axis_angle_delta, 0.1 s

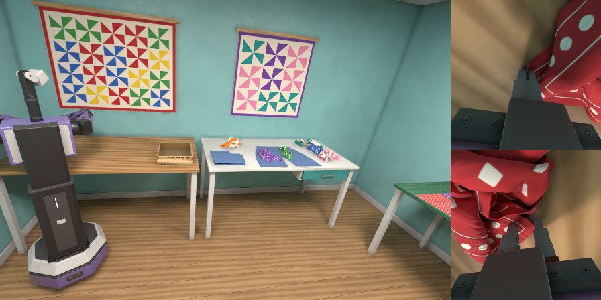R 636 -156 21, -3 1 -100, 82 -58 -3, 26. L 579 21 14, 0 1 -100, 10 -100 -1, 2. Base. Camera -1706 -70 881, 70 -60 -39, -62 -78 9

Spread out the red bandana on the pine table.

right position: 0.8 -0.5 0.4; rotation: 0.65 0.74 -0.19 2.6; gripper: 3.1
left position: 0.0 0.0 -0.3; rotation: 0.36 0.93 0.02 0.1; gripper: 0.0
base: 0.0 0.0 0.0
